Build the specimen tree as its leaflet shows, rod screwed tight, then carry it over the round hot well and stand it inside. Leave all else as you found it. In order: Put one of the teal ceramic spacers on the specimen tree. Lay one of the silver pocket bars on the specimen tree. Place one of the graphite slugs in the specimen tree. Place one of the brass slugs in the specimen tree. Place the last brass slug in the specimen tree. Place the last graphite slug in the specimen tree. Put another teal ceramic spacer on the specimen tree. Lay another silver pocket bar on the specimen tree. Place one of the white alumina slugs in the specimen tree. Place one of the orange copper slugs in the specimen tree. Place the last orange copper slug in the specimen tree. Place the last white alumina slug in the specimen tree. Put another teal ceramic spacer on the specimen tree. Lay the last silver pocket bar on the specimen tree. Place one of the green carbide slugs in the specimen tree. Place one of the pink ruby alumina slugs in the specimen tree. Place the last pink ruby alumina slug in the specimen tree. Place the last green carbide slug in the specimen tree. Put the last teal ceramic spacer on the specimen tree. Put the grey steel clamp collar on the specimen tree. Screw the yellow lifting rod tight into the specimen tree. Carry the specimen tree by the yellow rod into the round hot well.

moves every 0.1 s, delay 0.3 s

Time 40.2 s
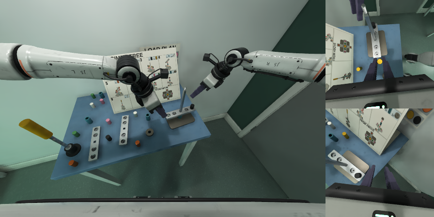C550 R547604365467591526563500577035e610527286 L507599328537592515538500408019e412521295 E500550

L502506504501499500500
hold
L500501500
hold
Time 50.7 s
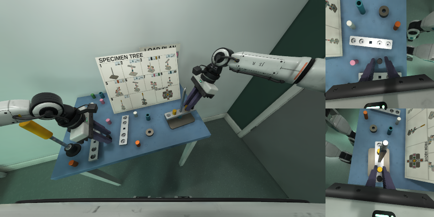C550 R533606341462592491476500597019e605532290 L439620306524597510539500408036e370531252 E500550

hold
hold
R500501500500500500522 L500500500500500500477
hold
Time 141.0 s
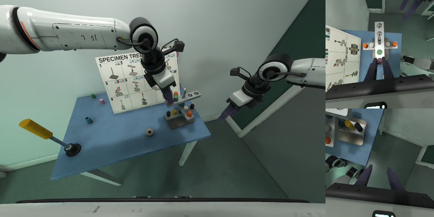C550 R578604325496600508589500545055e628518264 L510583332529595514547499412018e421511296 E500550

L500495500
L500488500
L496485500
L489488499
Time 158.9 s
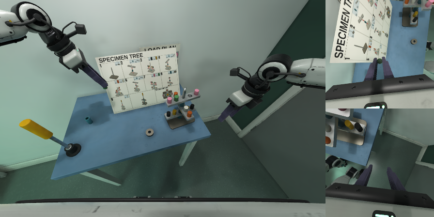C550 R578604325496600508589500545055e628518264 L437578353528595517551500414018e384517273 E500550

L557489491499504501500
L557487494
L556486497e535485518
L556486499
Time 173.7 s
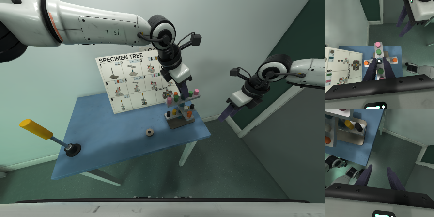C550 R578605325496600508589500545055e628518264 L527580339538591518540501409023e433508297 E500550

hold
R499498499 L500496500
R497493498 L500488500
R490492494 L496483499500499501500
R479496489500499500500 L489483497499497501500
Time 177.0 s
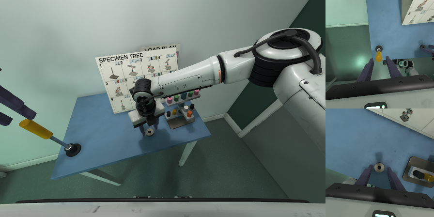C550 R486618315496600507586500551055e558523301 L401562293501600500594499535046e366524233 E500550

hold
R499507500
R499513499
R500513499
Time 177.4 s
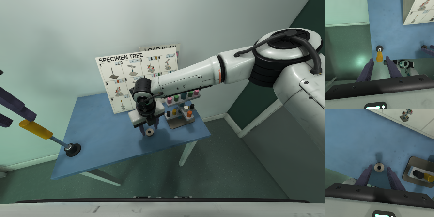C550 R486618315496600507586500551055e558523301 L400563293500600500593500536046e366524233 E500550

R500509499
R500505500
R500502501
R500501500
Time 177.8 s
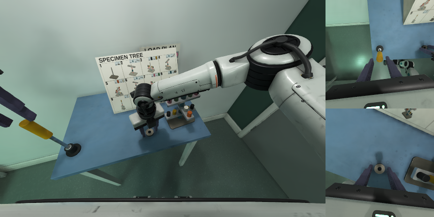C550 R486623314496600507586500551055e558525302 L400563293500600500593500536046e366524233 E500550

hold
R500500500
hold
R500500500500500500473
hold
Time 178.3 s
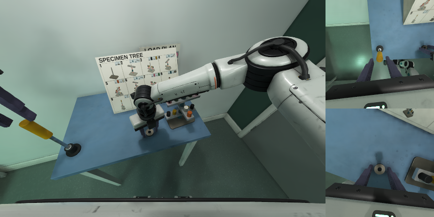C550 R486624314496600507586500551055e557526302 L400563293500600500593500536046e366524233 E500550

hold
hold
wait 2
R500498500 L499499500500499500500
R500491500 L500495500500495500500
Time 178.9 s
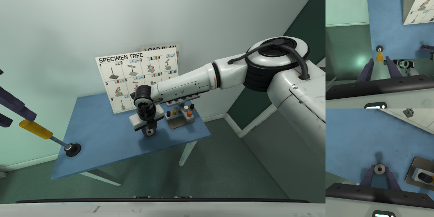C550 R486624314496600507586500551038e557526302 L400563293500600500593500536046e366524233 E500550

R502480500 L500490500500490500500
R509467498 L500487500500482500500
R517457496 L501487500500475500500
R524453497500501500500 L501492500500471500500
R529453498 L500500500500470500500
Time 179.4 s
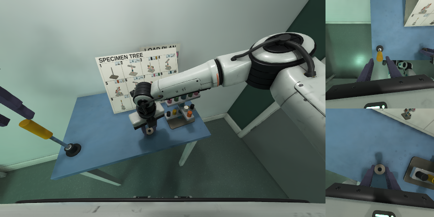C550 R486619314496600508586500551038e559524301 L400561293500600500590500543046e366523233 E500550

R532454502 L500508500500473500500
R533454506499501499500 L500512500500478500500
R533455511e531478485 L499512500500486500500
R532456515499501499500 L500509500500494500500
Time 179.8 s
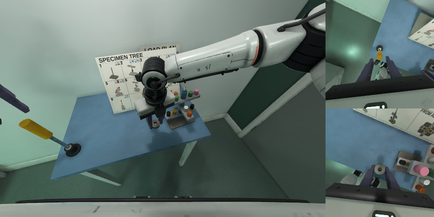C550 R496599313495600508587500550038e571512299 L400558293500600500564500576046e366522234 E500550

R531458521 L500505500500498500500
R530461527500501500500 L500503500500499500500
R527467532500502500500
R524474534
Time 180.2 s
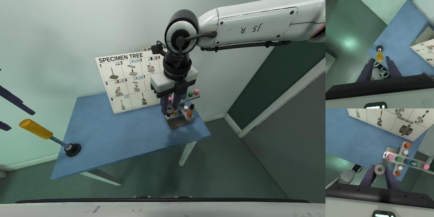C550 R511579318496600508587500549038e586503293 L400563293500600500545500589046e366524233 E500550

R518487530
R511498524
R506505514501501499500
R502507506
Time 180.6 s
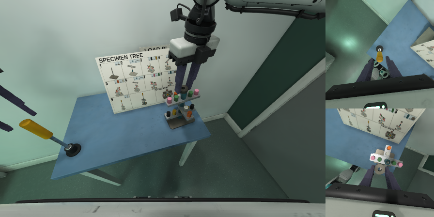C550 R523564331496600507588501547038e591501289 L400564293500600500544500590046e365525233 E500550

R500506502
hold
R500501500
hold
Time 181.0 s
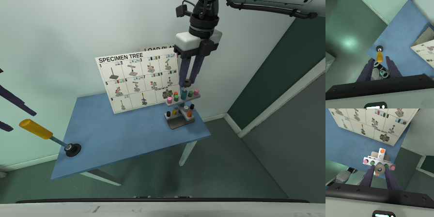C550 R526565338496600508588500547038e591502290 L400564293500600500544500590046e366525233 E500550

hold
R500504500
R499508499
R499511499
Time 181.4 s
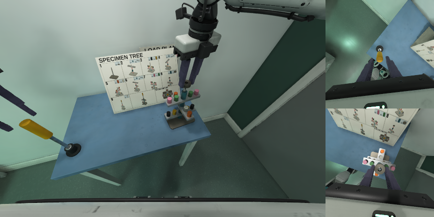C550 R526566338496600508588499547038e591502291 L400564293500600500544500590046e366525233 E500550

R500512500
R501513500
R500512500500499501500
R500507500
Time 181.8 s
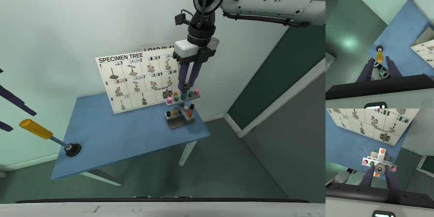C550 R526570338496600508589500546038e591504291 L400564293500600500544500590046e366525233 E500550

R500503500500500500500
hold
hold
R500500500
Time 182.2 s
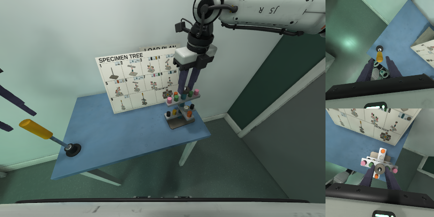C550 R526574338495600508588500547038e592506291 L400564293500600500544500590046e365525233 E500550

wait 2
L500511499
L500523499
L500534500
L500538500
L500530500
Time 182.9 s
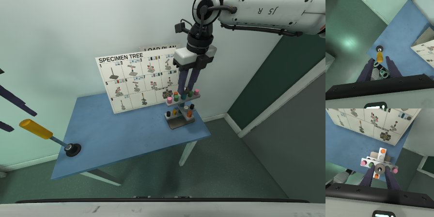C550 R526574338496600508588500547038e592506292 L400565293500600500544500590046e365526232 E500550

L500519500
L500510500
L500504500
hold
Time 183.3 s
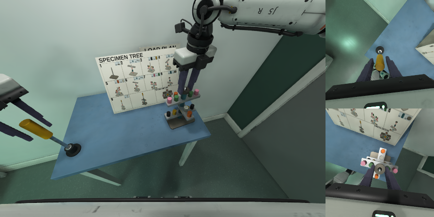C550 R526574338496600508588500547038e592506292 L400580293500600500544500590046e365531229 E500550

hold
R500500500500500500515 L500500500500500500469
hold
hold
hold
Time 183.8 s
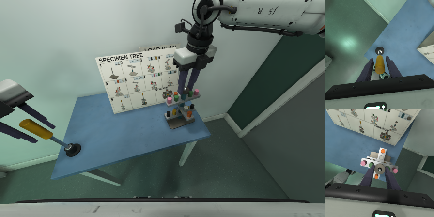C550 R526574338496600508588500547038e592506292 L400583293500600500544500590046e365532228 E500550

hold
hold
R500499500 L500498500
R500492500 L500491500
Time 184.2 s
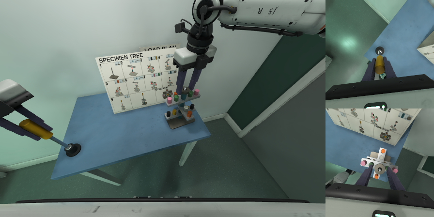C550 R526574338496600508588500547053e592506292 L400583293500600500544500590027e365532228 E500550

R500484500500499500500 L500481500
R503482501502495501500 L501474500
R506484502506489504500 L504471501
R510488504509482507500e528501486 L514473506500499500500
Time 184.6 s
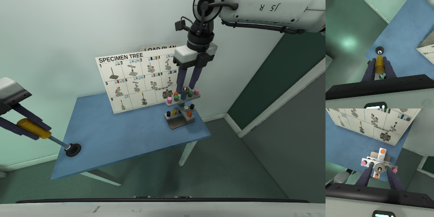C550 R526572338496600508588500547053e592506291 L400580293500600500544500590027e365532229 E500550

R513490506510477509500 L525475511500498501500
R517494507510475510500 L536475515500498501500
R519498508510475511500 L545474517500497500500
R520500508509474513500 L548474518500497499500
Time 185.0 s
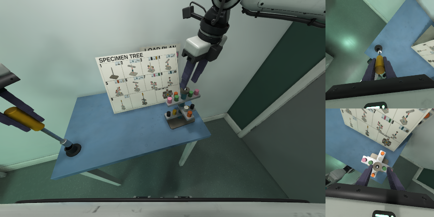C550 R529565340486598516576500565053e599504288 L405569294500600500543500590027e366526233 E500550

R520502508507474514500 L549474518501497499500
R520505508506474514500 L549475517501497500500
R520508508505474515500 L548474517500497500500e532465530
R518510507503474515500 L548474517500497499500e535467527
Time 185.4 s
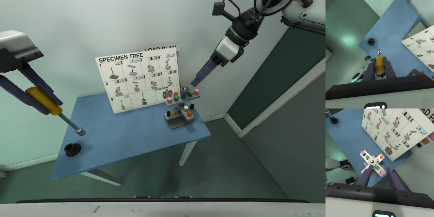C550 R537564343461590519545500589053e615514279 L424557302500600499540501592027e372509248 E500550

R516512506502474515500 L548474517501497499500e537471525
R512513505500474515500 L547475517501498500500e539475523
R510513504499475514500 L546476516501498500500e541478521
R506514502499478512500 L545476516501497500500
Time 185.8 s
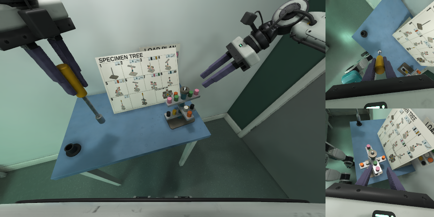C550 R546568346437577504507501600053e621526276 L446546309500600499535501594027e386494262 E500550

R502514501498482510500 L544477515500497499500
R498512499498487507500 L546478516500498499500
R496510498499493503500 L548478517501498500500
R497506498500497500500 L549478517501497500500
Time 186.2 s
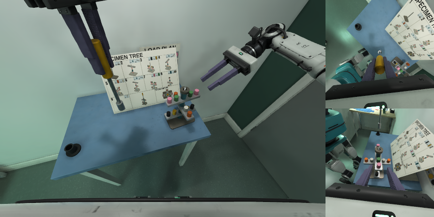C550 R550574348425562477471500596053e610534287 L467535317499600500531501595027e405483272 E500550

R498503499 L549480517501497499500
L541487516501497499500
R500501500500500500500 L532494513501498500500
R500500500 L520500509501499500500
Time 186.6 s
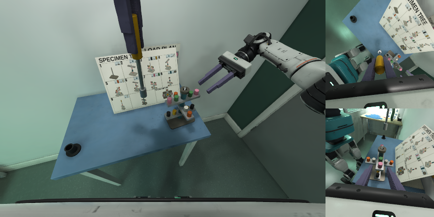C550 R549577347424557469462500592053e599538293 L488526324499600499528501596027e429479279 E500550

L509504504
L502503502
L500501501
L500500500
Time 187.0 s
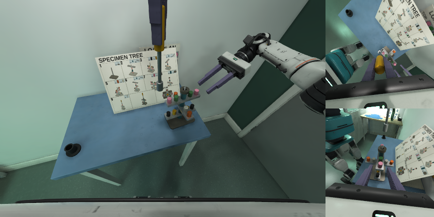C550 R549578347424557469462500592053e599538293 L501524329499600500525501597027e447481282 E500550

hold
hold
hold
R499500500 L498499499500499500500 B500500499
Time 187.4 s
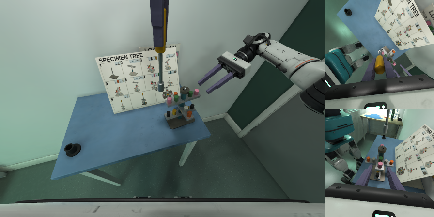C550 R549578347424557469462500592053e599538293 L501525329500600500525500597027e447481282 E500550

R497500500500499500500 L497499499 B501500496
R496500499 L497499498 B502500492
R495500499500499500500 L496499497500499500500 B503500488
R493500498500498500500 L494499495500498500500 B504500485
R490500499500498500500 L491499495500498500500 B505500482
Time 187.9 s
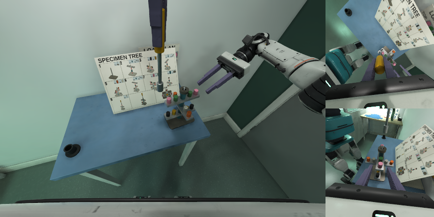C550 R548578347425558468461500592053e598538294 L500525329500600500524500597027e446481282 E500550

R487500499500498500500 L489499495500498500500 B505500481
R485500499500497500500 L488499494500497500500 B505500480
R483500499500496500500 L486499493500496500500 B505500479
R483500500500496500500 L485499494500496500500 B505500479
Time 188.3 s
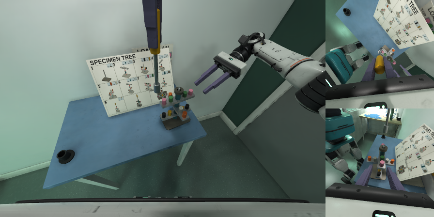C550 R544578347425558467459500591053e596538295 L497525327500600500522500598027e442480281 E500550

R483500500500496500500 L485499494499496500500 B505500481
R482500500500496500500 L486499494499496500500 B504500483
R483500500500497500500 L486499494500497500500 B503500486
R485499500500497500500 L487499494500497500500e488496493 B503500489
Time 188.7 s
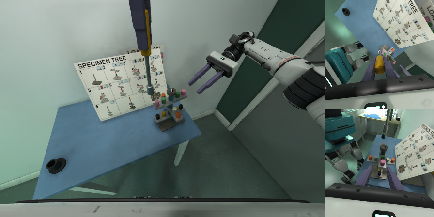C550 R537578347427557462454500589053e591538297 L491525324500600500516500599027e434478279 E500550

R488499501500497500500 L490499496500497500500 B502500492
R490500501 L492499498 B501500495
R492500501500499500500 L493499498500499500500
R493500500500498500500 L495499498500498500500
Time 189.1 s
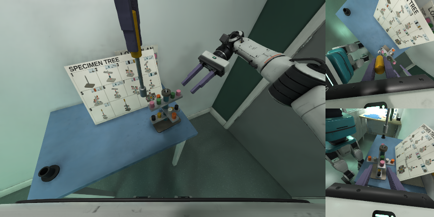C550 R529578347429557458449500586053e583537300 L485525322500600500511500599027e428477277 E500550

R495500501 L496499499
R497500501 L497499500
hold
hold
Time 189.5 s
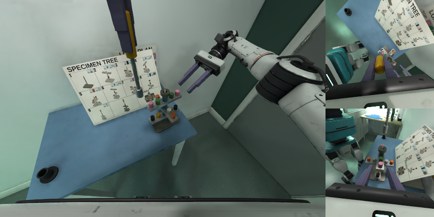C550 R526578347430557456447500585053e575537301 L482525321500600500508500600027e426477276 E500550

R497505498 L507498503500499500500
R493511495 L515497508500497500500
R490516493 L525496513500490500500
R487517492 L531495516500482500500
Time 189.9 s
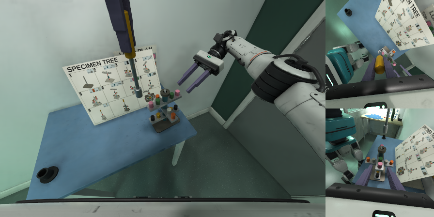C550 R525578347431557456447500585053e572536302 L482525321500600500508500600027e425477276 E500550

R489514493 L534497519500479500500
R493508496 L533500520501480500500
R497504498 L527503517501483500500
R499502499 L519505512501486500500
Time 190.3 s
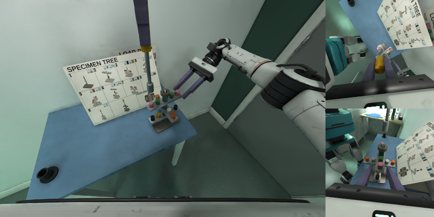C550 R520585344431557456447500585053e580541300 L494523327500600499488501599027e438478279 E500550

L510506507501492500500
R499500500 L504506503501497500500
L501504501
hold
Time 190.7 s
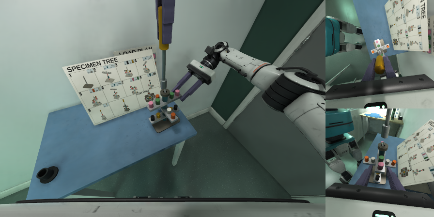C550 R519587343431557456447500585053e582543299 L504525334500600500465500594027e455482282 E500550

L500500500
hold
hold
hold
L501501500
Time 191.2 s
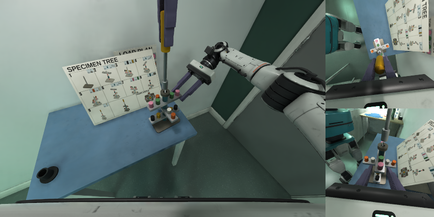C550 R519587343431557456447500585053e582543299 L505527334500600500464500593027e456483283 E500550

L501504499
L501505499
L500503500
L500503500
L500504500
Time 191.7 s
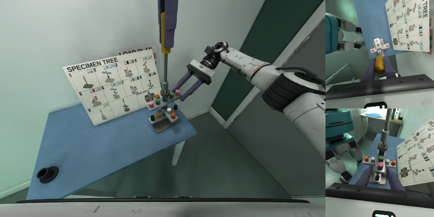C550 R519587343431557456447500585053e582543299 L505528334500600500464500593027e455483283 E500550

L500503500
hold
hold
hold
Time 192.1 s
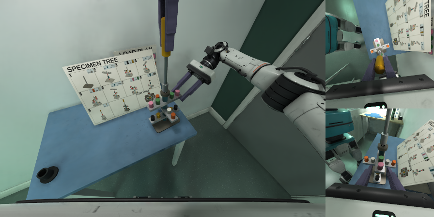C550 R519587343431557456447500585053e582543299 L505530334500600500464500593027e454483283 E500550

hold
R500500500500500500473 L500500500
L500501500500503500500
L500501500500522500500
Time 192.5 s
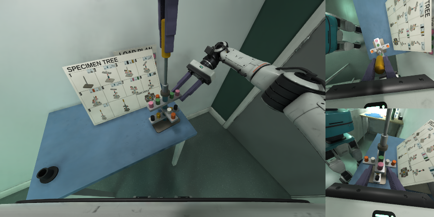C550 R519587343431557456447500585053e582543299 L505531334500600500464500593027e454483283 E500550

L500501500500543500500
R500500500 L500501500500552500500
L500501500500553500500
L500501500500552500500
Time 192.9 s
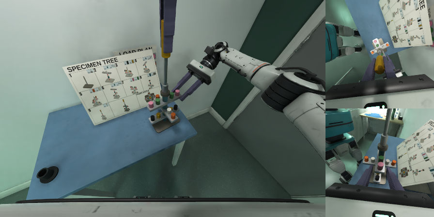C550 R519587343431557456447500585039e581543299 L505531335500600500487500599027e454484284 E500550

L500501500500552500500
L500501500500553500500
L500501500500553500500
L500501500500553500500
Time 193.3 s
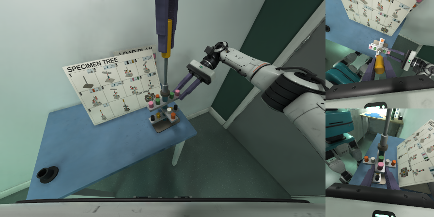C550 R519587343431557456447500585036e582543299 L505531334500600500563500578027e453486286 E500550

L500501500500553500500
L500501500500553500500
L500501500500553500500e499502502
L501501500500553500500
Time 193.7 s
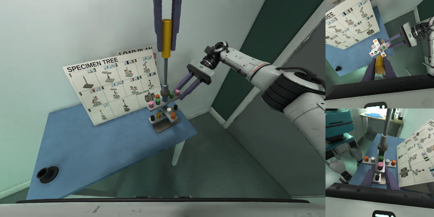C550 R519587343431557456447500585036e582543299 L505531334500600500600500507027e452488288 E500550

L501501500500553500500
L501501500500553500500
L501501500500553500500
L501501500500552500500
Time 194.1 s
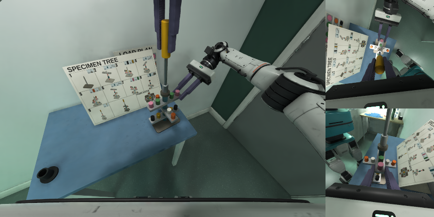C550 R519587343431557456447500585036e582543299 L505531334500600500573500432027e452490289 E500550

L501501500500552500500e499499499
L501501500500553500500
L501501500500553500500
L501501500500553500500e499501500
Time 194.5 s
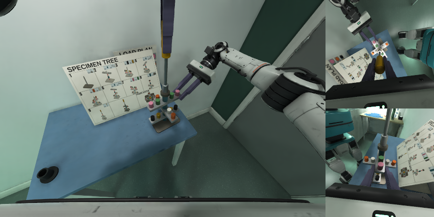C550 R519587343431557456447500585036e582543299 L505531334500600500501500400027e452492290 E500550

L501501500500553500500e499497497
L501501500500553500500
L501501500500553500500
L501501499500553500500e499500500
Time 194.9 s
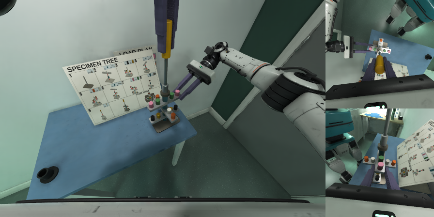C550 R519587343431557456447500585036e582543299 L505531335500600500428500431027e452492290 E500550

L500501499500553500500e499497498
L500501500500553500500
L500501500500549500500
L500501499500530500500
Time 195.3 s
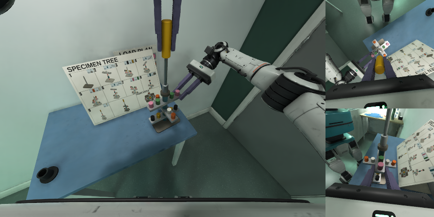C550 R519587343431557456447500585036e582543299 L505531335500600500400500505027e452492290 E500550

L500501500500510500500
hold
hold
L500502500500500500512
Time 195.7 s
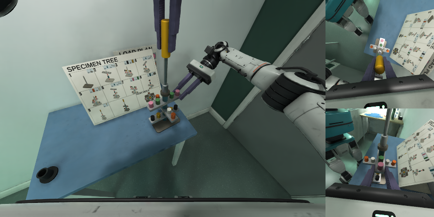C550 R519586343431557456447500585036e582543299 L505531334500600500419500558027e452492290 E500550

hold
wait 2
L500500500500496500500
L500500500500476500500
L500500500500456500500
